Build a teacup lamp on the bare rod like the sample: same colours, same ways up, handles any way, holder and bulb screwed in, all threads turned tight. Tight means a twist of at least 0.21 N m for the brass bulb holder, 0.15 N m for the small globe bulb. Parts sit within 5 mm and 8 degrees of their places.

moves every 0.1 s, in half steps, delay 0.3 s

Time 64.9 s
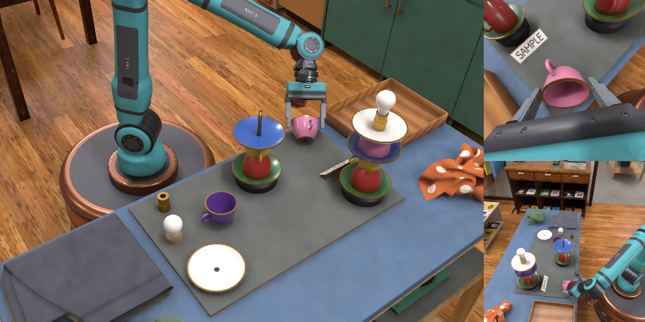C542 R548739556500575433400500499088

R497500499526500500500
R497502502545500500500
R497504502562500501500
R497504502574500500500
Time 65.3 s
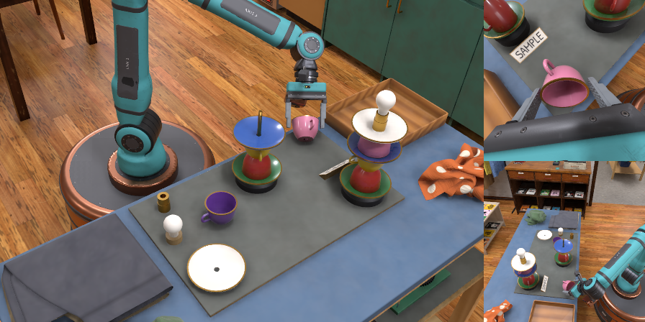C542 R549740556500576435400500499088

R499504503578500500500
R500502504580500499500
R500500504582500498500
R499498503582500498500
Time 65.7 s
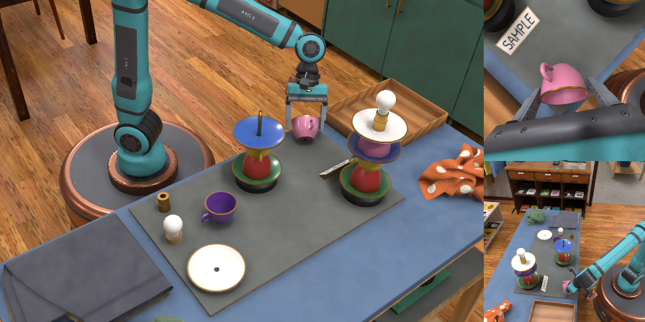C542 R548741557499592462400499499088

R499498503583500499500
R498498504581500500500
R498498504581500500500
R498496504575500499500
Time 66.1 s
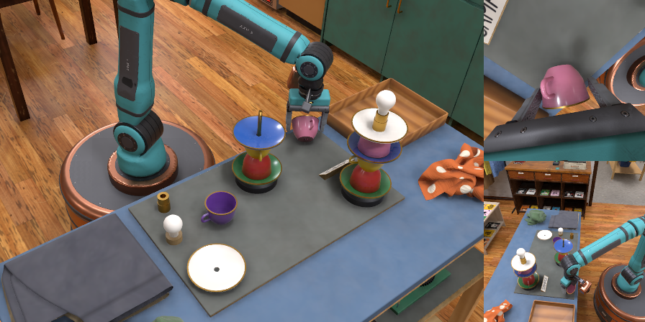C542 R548741557500600508400500499088

R497496502571500500500
R497494502555500501500
R498496501539500501500
R498496501522500500500
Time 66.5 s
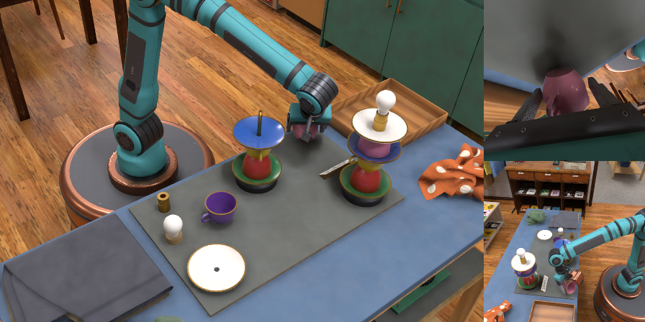C542 R548741557500586552400500499088

R497496502512500500500
R497498502
R498498501503500501500
hold
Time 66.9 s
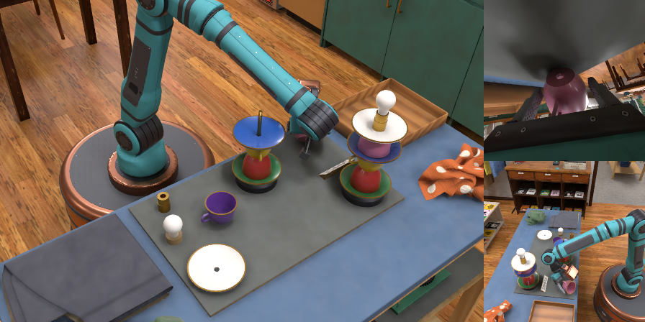C542 R549741557500569572400501499088

hold
hold
hold
R497498502500500500460
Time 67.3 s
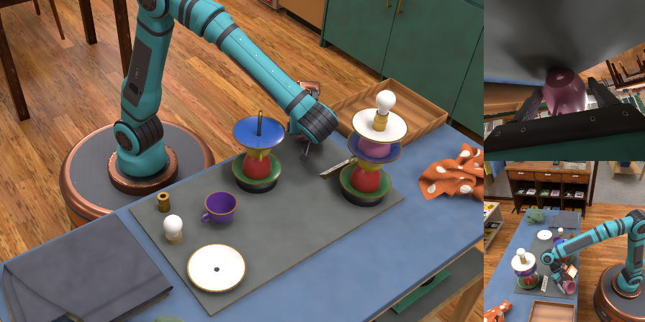C542 R549741558500567574400500499088

R497494499500500500460
R497472499500500500460
R497448499500500500490
R497434502500500500490
R498438501499500498490
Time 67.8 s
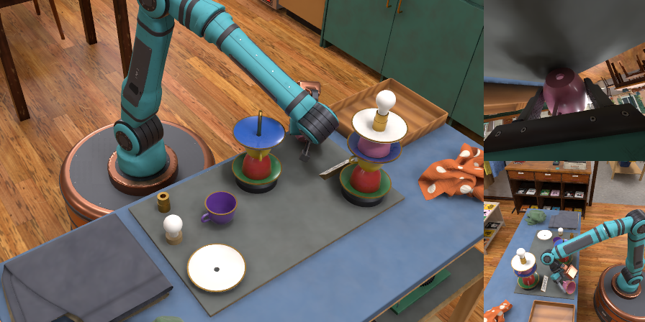C542 R548741558499567574400500499074

R498456501
hold
hold
hold
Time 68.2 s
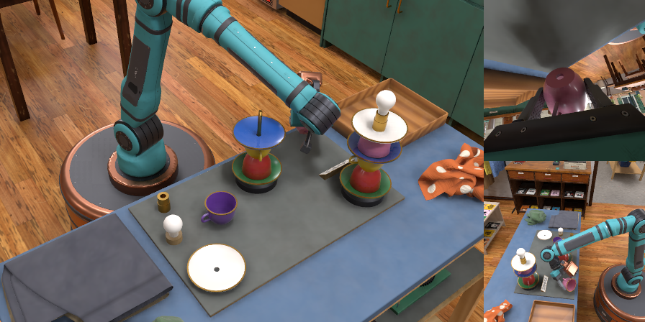C542 R548732557499567574400500499073

hold
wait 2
R495480496487498506500
R491464489473496510500
R486438483453496516500
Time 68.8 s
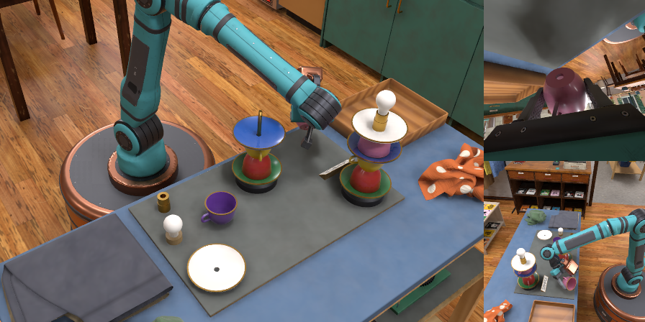C542 R549730558500567574400501499073

R479422475438496518500
R476408466426500521500
R471400459420504520500
R467396452418508519500
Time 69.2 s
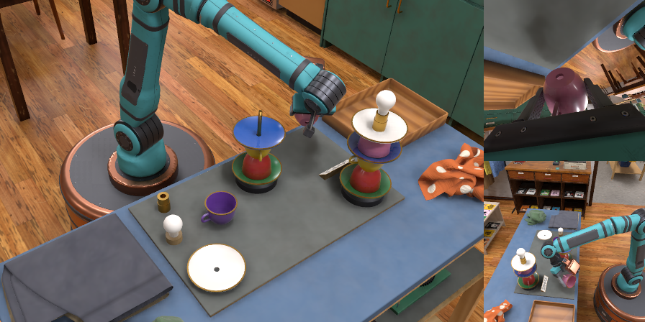C542 R547724555494579561400494498073

R463394445418512519500
R457394440418516517500
R454396435417520515500
R448400429418522512500
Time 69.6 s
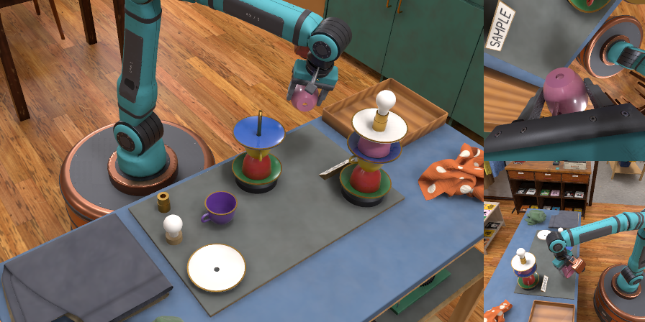C542 R543708549484596521402482506073

R440406424418524512500
R433414417418526512500
R426422414419526514500
R420438409420526516500
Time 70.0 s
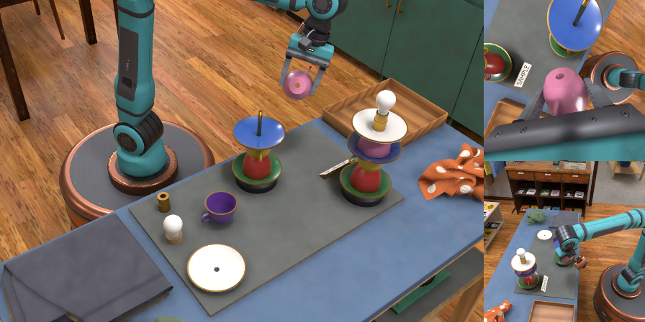C542 R535691537475594477405481526073

R416454406420524520500
R419484410423520525500
R426512421428514529500
R445538443446508527500
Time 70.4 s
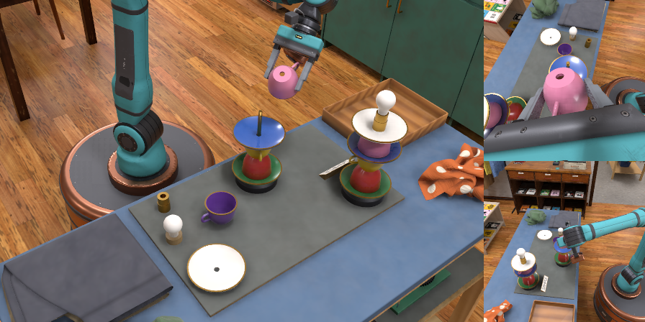C542 R523679522462572442412491547073

R463556464464504521500
R480568484481502512500
R491574494
R494566499
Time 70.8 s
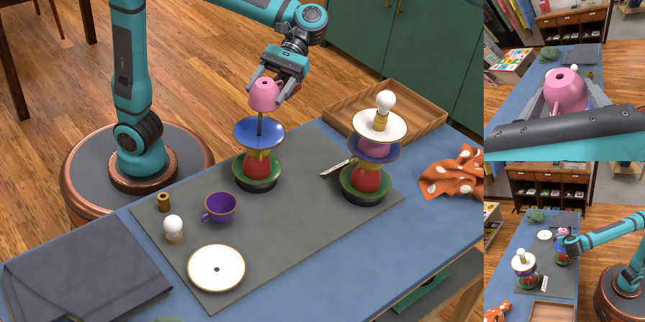C542 R512681510448540424417498556073

R496556500
R497536502
R498520501
R498506501
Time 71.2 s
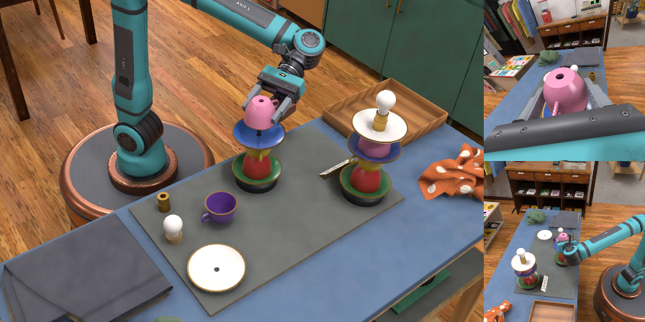C542 R511693508446533422418499557073

hold
hold
hold
hold
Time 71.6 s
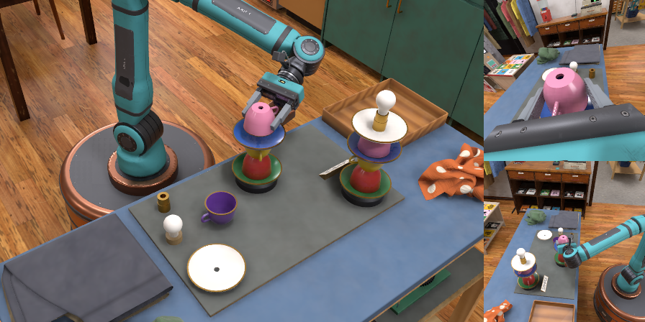C542 R511697508446534423418498557073

R497500502
R497504502
R497510502
R497512502497500499500
R498512501
R498512501
R498512501
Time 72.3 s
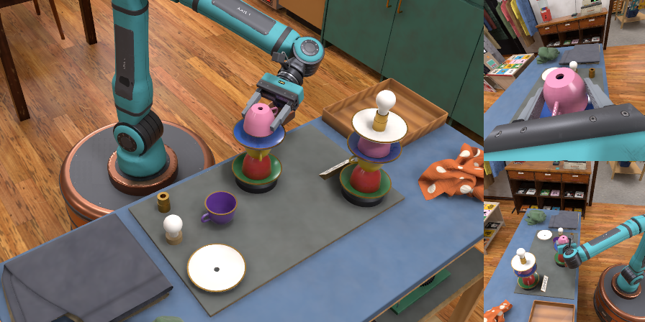C542 R511698509446534423418498556073

R497512502
R497510502
R497510502
R497510499
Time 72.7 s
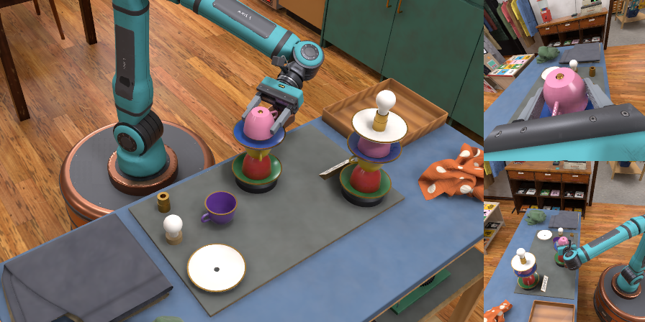C542 R511701509446533422418499557073

R497510499
hold
hold
hold
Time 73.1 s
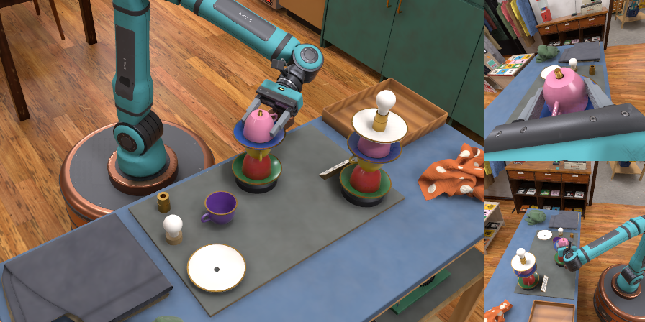C542 R511703509446533422418499557073

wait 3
R498498501500500500515
R499496503
R509486518
R520472535502502499500
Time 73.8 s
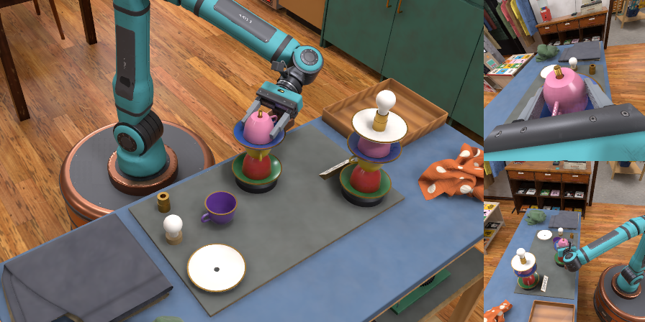C542 R511704509446533422418499557073

R523456540502506489500
R517444534505512478500
R499432513507522460500
R482426490509532444500
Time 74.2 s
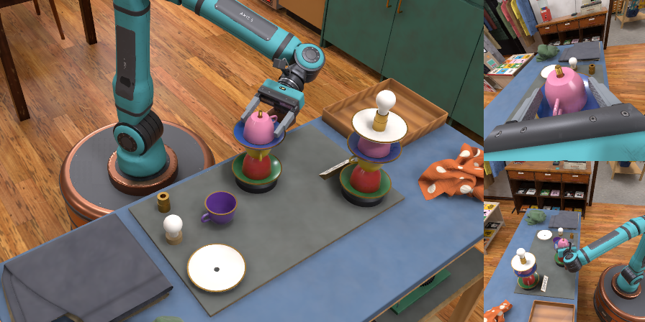C542 R512702511446533422418499557088

R465428468510542434500
R455436453512546433500
R447452439512550433500
R440466429513552435460
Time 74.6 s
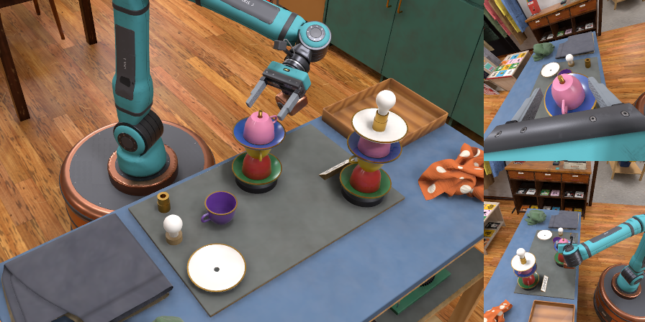C542 R514692514446547430425512566088

R436482422512552433460
R436496418510552434460
R436508415508552435468
R438516414508554435500
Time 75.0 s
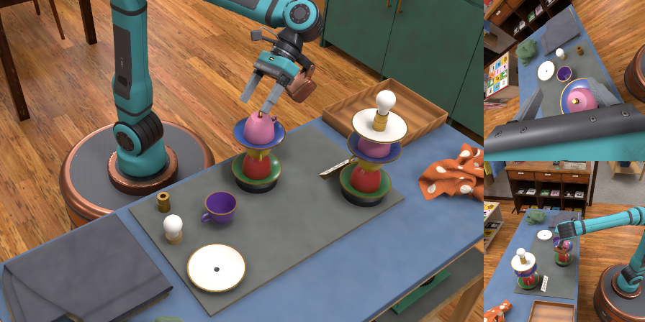C542 R506684505452572449456530585076

R440526413510554437500
R441532414511556439500
R443540415512558440500
R446544416512558440500
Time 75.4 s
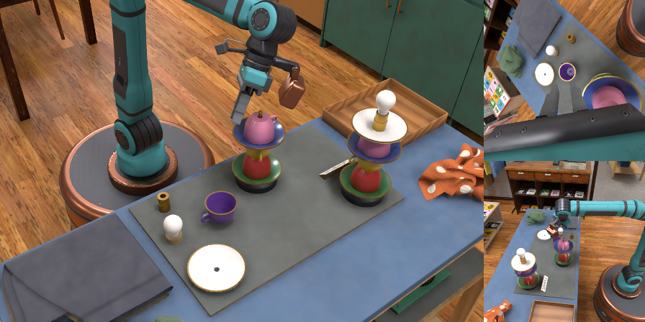C542 R495685490471590467497534594022

R448550419513560442500
R451554420514560444500
R455560422518562446500
R458562423518562446500
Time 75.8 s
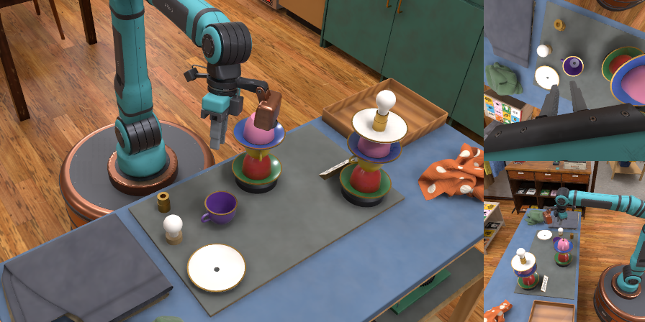C542 R487690477492597479534523591022

R460566426520562447500
R464572428522562448500
R467576433524564449500
R472580437525564451500
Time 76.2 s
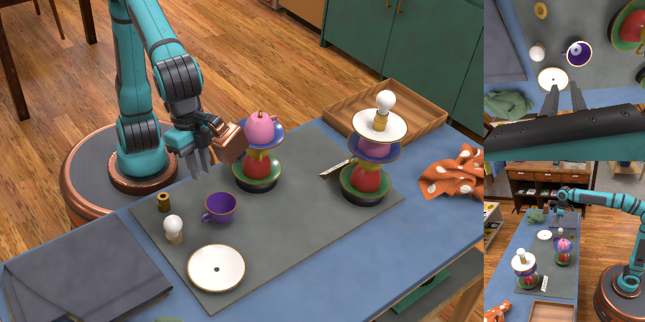C542 R478701462522597486571494570022

R477584441528562451500
R483586447532560453500
R488590455533558455500
R494586464534552460500
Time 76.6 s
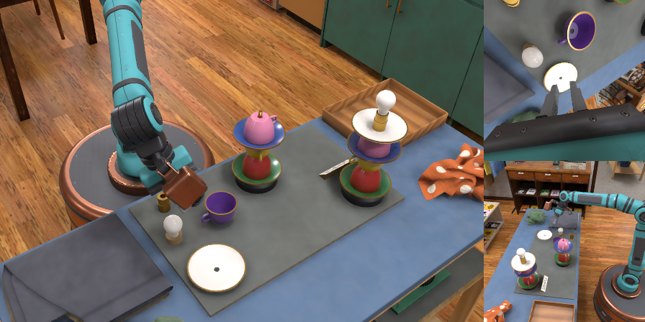C542 R473715450546588487585462537022

R498568475527540468500
R499550484519528478500
R501528494510516486500
R502514499
